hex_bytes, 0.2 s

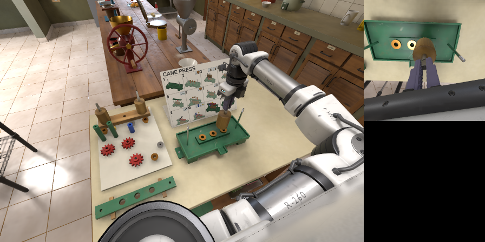R 188 450 478, 0 100 0, 80 0 60, 9. Base. Head -22 49. Camera 681, 0 75 66, 100 0 0

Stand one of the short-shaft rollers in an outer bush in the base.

7B985A842800800800FFD800800800800800
